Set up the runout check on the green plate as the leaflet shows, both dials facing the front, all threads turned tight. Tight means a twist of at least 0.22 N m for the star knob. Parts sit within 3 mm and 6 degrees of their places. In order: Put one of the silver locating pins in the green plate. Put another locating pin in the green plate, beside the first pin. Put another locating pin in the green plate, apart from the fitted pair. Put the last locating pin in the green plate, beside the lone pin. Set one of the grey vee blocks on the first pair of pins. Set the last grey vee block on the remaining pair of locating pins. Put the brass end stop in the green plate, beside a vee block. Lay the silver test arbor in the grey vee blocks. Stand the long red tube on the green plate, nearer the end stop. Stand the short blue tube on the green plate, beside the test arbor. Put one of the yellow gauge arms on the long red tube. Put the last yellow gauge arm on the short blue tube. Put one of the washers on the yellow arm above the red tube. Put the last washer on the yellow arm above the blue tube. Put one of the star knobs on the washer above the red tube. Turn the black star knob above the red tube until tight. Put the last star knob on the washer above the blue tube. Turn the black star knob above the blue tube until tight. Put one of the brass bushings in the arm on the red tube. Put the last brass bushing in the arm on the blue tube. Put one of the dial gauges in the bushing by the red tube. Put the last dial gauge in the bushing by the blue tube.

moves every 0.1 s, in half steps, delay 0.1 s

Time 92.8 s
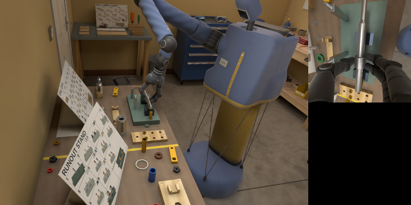C532 R505684553475597494594526522026t500476676i515525678m485524677e489554646

hold
hold
R502496499503502500500
R502498496506502501500
R502500496
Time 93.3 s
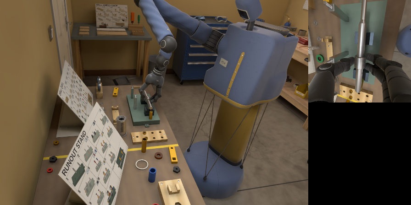C532 R505685552475597496594525522026t500476676i515525678m485524677e489554644

hold
R503498500501500502500
R504502502
R504508499
R504512499
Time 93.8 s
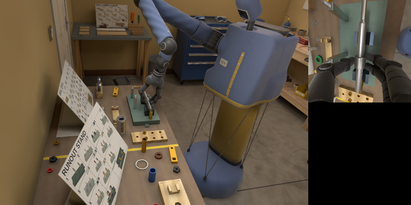C532 R505687552474597497594526522026t500476676i515525678m485524677e489555642

R504516499
R503514500
R503506500
Rt500517493i500484494
hold
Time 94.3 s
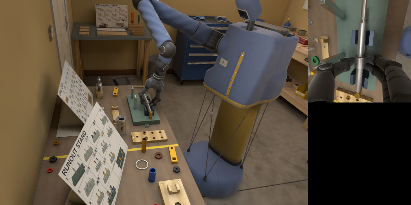C532 R505691552474597497594526522026t500476676i515525678m485524677e488558641

hold
R503498500t500509497i500492497m500492498
Rt500500501i500499500m500499500
R502496499t500498500i500501500m500501500
Rt500498500i500502500m500503500e500498503
Rt500498499i500502499
Ri500501500
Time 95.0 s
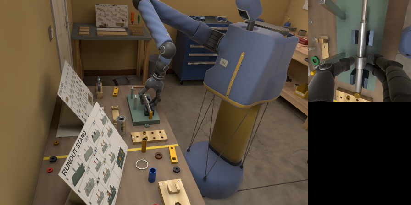C532 R505691552474597497594526522031t500474676i515528678m485528678e488557641

Ri500501500
hold
R504486499
R504468499
R503444500i500499500
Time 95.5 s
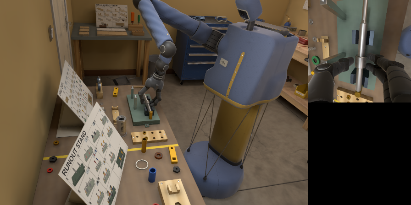C532 R505687552474597497594526522034t500473676i515529678m485529678e488555641

R503422500e518460532
R504430499t500498501i500499500m500499500e518462526
R504464499
R502492499
Rt500499500
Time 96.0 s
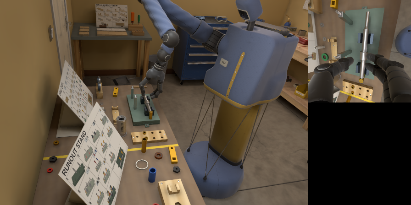C532 R505676552474597497594526522034t500471677i515528678m485528678e492548646

Rt500499500m500501500
B501502500
B505510500
B510520499
B516530499
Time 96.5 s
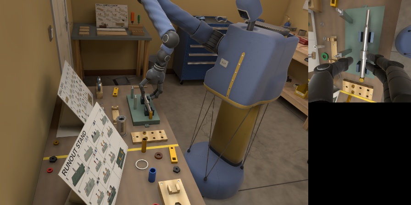C532 R506676546474597497594526522035t500471677i515528678m485529678e493548640

B521540500
B525548500
B527553500
B529557500
B530558500
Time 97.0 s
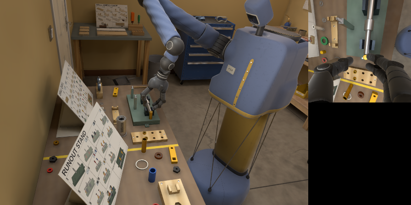C532 R511676515474597497594526522035t500470677i515528678m485529678e497548612

B529557499
B528554500
B525550500
B521542500
B517533500
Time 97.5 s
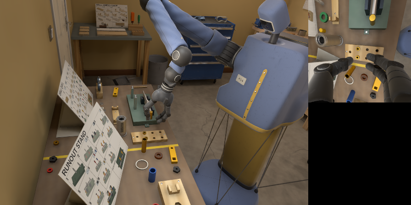C532 R515676488474597498594526522035t500470677i515528678m485529678e502548582

B512523500
B506512500
hold
hold
hold
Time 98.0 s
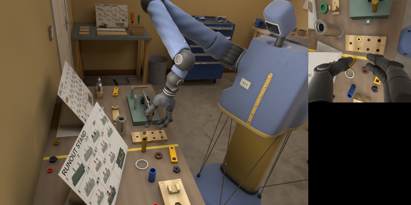C532 R516676482474597497594526521035t500470677i515528678m485529678e503548576

hold
hold
hold
hold
R503494497t500499500i500501500
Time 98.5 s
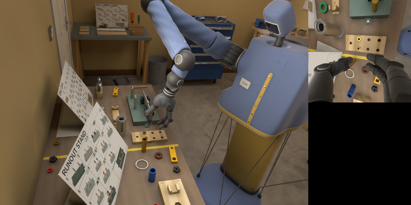C532 R516676482474597497594526522035t500470677i515528678m485529678e503548575

R504474479t500498500i500502500m500501500
R504456453500500497500
R502464416501500494500
R502486388501502494500e510500407
R503502369502502493500e511510386
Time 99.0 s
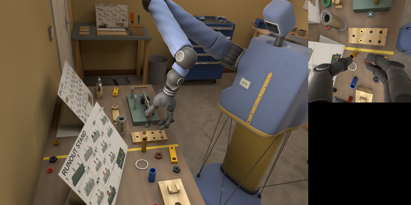C532 R516670465478597498595522521039t500469677i515530678m485530678e506545562

R503506364501500492500e511520386
R503508364500500490500e513526392
R502506365498502491500e518530391
R503506364498502491500e523532392
R503508364497500490500e529534389
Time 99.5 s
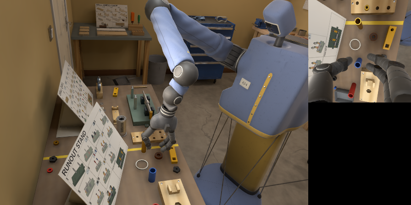C532 R516672429487599500597512520039t500469677i515530678m485530678e511551530

R503508364498500491500
R502506365498500491500
R503508364498500491500
R502508368499502493500
R502514381498502494500e565546386
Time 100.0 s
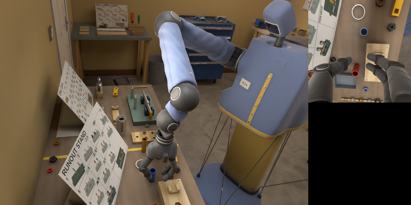C532 R517675392498600501598502519039t500469677i515530678m485530678e525562498

R502522401497500497500e559548404
R503534433497500500500e539550433
R502542465
R500528487498500501500
hold
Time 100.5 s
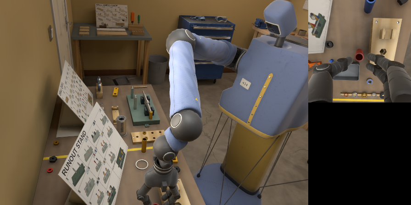C532 R517684376500600501598500519039t500469677i515530678m485530678e534572482

hold
hold
R498506504498500501500
R495516504
R497522503
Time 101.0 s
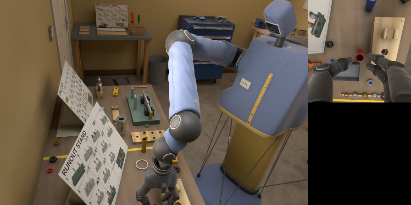C532 R516686376500600500598500519039t500469677i515530678m485530678e533572483

R500524500
R503524500
R503524500
R503518500
R503510500
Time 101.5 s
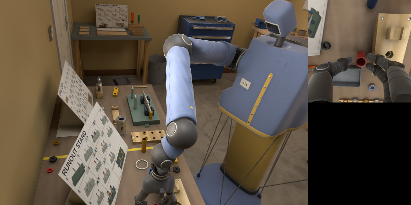C532 R516692376500600500598500519039t500469677i515530678m485530678e532577483

R503502500
hold
Rt500504500i500495500m500496500
Rt500512500i500488500m500488500
R503498500t500512500i500488500
Rt500503499i500497499m500498499
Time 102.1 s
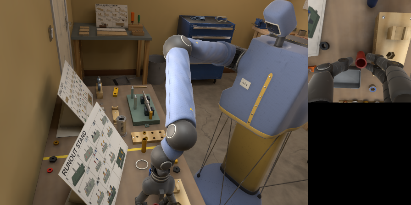C532 R516693376500600500598500519025t500476677i515523679m485523678e532577483

Rt500504498i500497498m500498499
Rt500507497i500494498m500495498
Ri500494498
Ri500494498m500494498
Rt500507497
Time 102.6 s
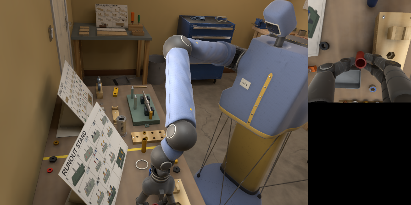C532 R516693376500600500598500519022t500477676i515522678m485522678e532577483

Rt500507498
hold
hold
hold
hold
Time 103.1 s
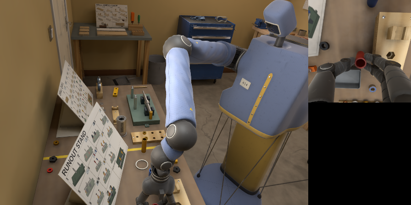C532 R516693376500600500598500519022t500477676i515522678m485522678e532577483

R504496499
hold
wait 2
R503478500
R503456500
R503438500
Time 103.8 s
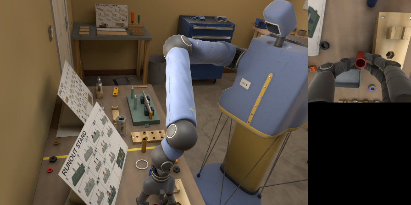C532 R516690376499600500598501519022t500477676i515522678m485522678e532575483

R504428502
R503422500
R503428500
R504454499
hold
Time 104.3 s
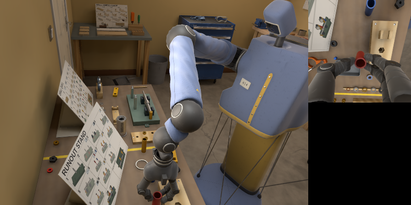C532 R516672376499600500598501519022t500477676i515522678m485522678e535565485

hold
hold
hold
B497493500
B492481500
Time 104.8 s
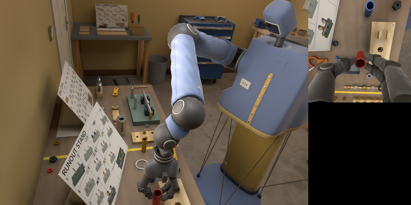C532 R516672376500600500598500519022t500477676i515522678m485522678e535565486

B487469500
B482458500
B478450499
R501496504499500498500 B477446499
B477445499
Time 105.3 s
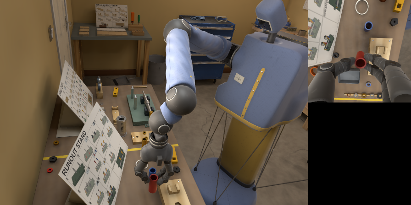C532 R510671402500600500598500519022t500477676i515522678m485522678e529565510

B478448499
B481455499
B485465499
B490477499
hold
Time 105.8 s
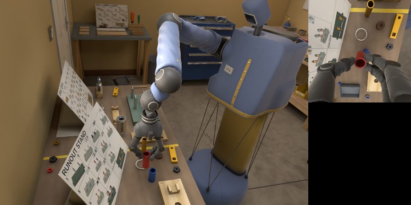C532 R505671425500600499598500519022t500477676i515522678m485522678e525566532

hold
hold
R503496503
hold
hold
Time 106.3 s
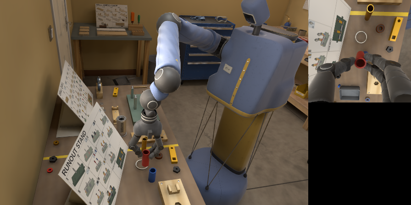C532 R505672425500600500598500519022t500477676i515522678m485522678e524565534

hold
hold
R502478506e508484501
R501458520e508460514
R496450549e485454543
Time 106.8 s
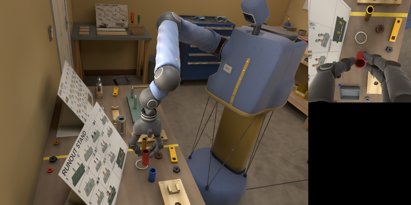C532 R504669426500600500598500519022t500477676i515522678m485522678e525560536

R491460579e460460571
R482470609e440462597
R482478625500498500500e434466612
R483480632e437472620
R484480633e444478619
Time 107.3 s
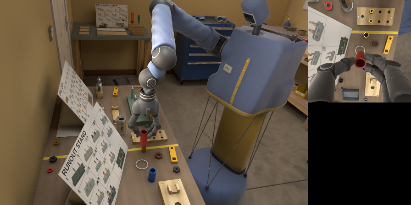C532 R501660452499600499598502520022t500477676i515522678m485522678e509548564

R484480633e453480620
R484480633502498499500e460480619
R483480632
R483480632
R483480632504498499500e478490620
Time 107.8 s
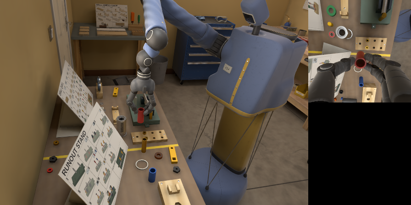C532 R495655491498600498598502520022t500477676i515522678m485522678e499543600

R484480633e485490622
R484478633e491494626
R483480632502498499500e495500627
R482480630e499504627
R483482626e502508621
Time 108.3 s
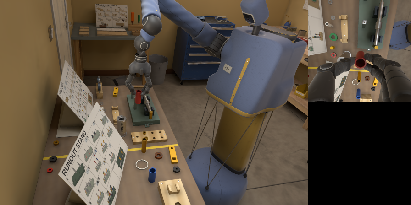C532 R489650527498600498597502522022t500477676i515522678m485522678e497541636

R485492612503500500500e504514604
R489504591e502518583
R493522562
R498532532
R502524512
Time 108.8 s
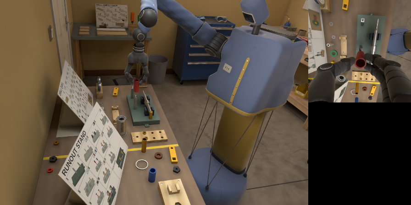C532 R486654548498600498597502522022t500477676i515522678m485522678e497546656

R503506503
hold
hold
hold
hold
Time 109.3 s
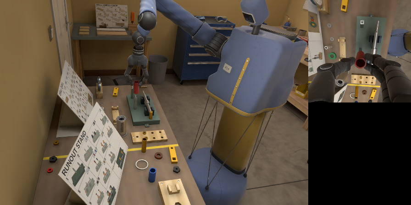C532 R486655549498600499597502522022t500477676i515522678m485522678e497546656

R502498499
R500498500
hold
R503496500
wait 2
R503504497
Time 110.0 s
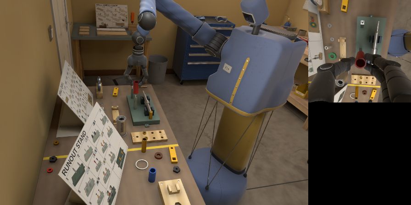C532 R486655549498600499597502522022t500477676i515522678m485522678e497546656

R505516496
R505528496
R503534497
R503530500e492514496
R503518500e496508498
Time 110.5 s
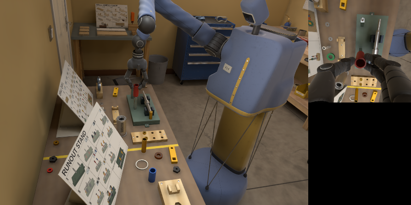C532 R486662548498600499598502522022t500477676i515522678m485522678e494550654

R504506499
hold
hold
hold
R503516500
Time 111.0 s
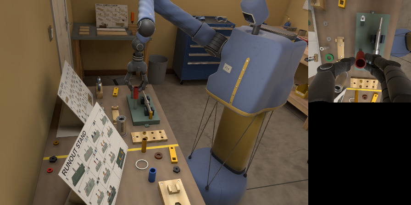C532 R486665548498600499597502522022t500477676i515522678m485522678e494550654

R504536499
R502546499
R503544497
R504544499
R504544499e489522493
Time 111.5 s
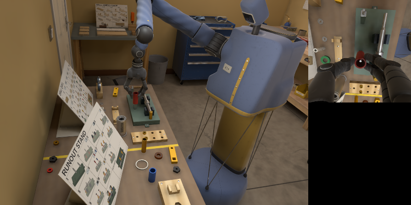C532 R486678548498600499598502522022t500477676i515521678m485522677e491556652

R503544500
R504540499
R504524499
hold
hold
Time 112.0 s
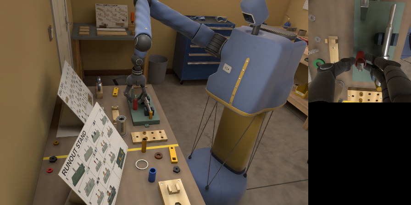C532 R486685548498600499598502522022t500477676i515521678m485521677e489560650

Rt500506498i500497499m500497499
Rt500502499i500499500m500499500
Rt500499500i500501500m500501500
Rt500498500i500502500m500502500
R503498500t500497500i500504500m500504500
hold
Rt500498500m500502500
